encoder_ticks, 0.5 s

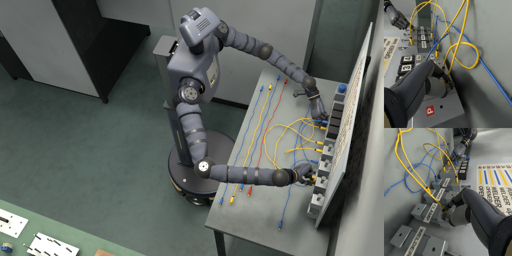R joints 57 56 -53 73 109 -51 -107, 676 -351 158, 70 -1 -72, 2 100 0, 3, tips 17 34 125, 17 59 127, 7 45 63, -10 43 56, -22 41 51. L joints 48 24 -54 71 69 -38 -83, 696 75 40, 71 -2 -70, 3 100 0, 0, tips 21 -43 122, 16 -54 124, 7 -45 63, -10 -43 56, -22 -42 51. Torso joints 744. Base. Camera 581 -1163 1689, -27 50 -82, 94 34 -11
2698,2686,1450,2877,3284,1470,832,3,17,34,125,17,59,127,7,45,63,-10,43,56,-22,41,51,2595,2321,1439,2855,2832,1621,1103,0,21,-43,122,16,-54,124,7,-45,63,-10,-43,56,-22,-42,51,744,0,0,2048

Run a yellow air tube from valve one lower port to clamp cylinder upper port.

2695,2687,1452,2877,3285,1471,830,13,16,27,124,16,67,125,6,44,68,-10,41,59,-22,40,54,2596,2319,1439,2853,2829,1623,1105,12,16,-29,124,14,-69,125,7,-44,68,-10,-41,62,-22,-40,57,744,0,0,2048
